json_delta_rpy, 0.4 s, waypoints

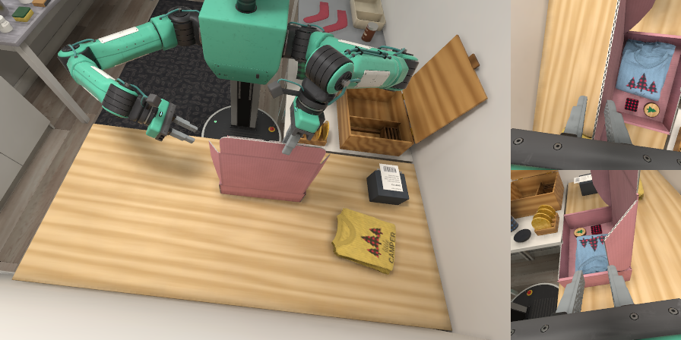R 581 -93 260, -2 82 -57, 100 2 0, 33. L 654 193 374, 28 -21 -94, -96 -2 -28, 25. Base. Camera 1003 113 888, -46 1 -89, -11 99 7

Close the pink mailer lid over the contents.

{"right": {"position": {"x": -0.1, "y": -0.2, "z": 0.5}, "grip": 0.26}, "left": {"position": {"x": 1.7, "y": 0.0, "z": -23.2}, "rotation": {"roll": 0.1, "pitch": 3.7, "yaw": 0.0}, "grip": 0.12}, "base": {"forward": -0.1, "left": 0.1, "turn_left": 0.0}}
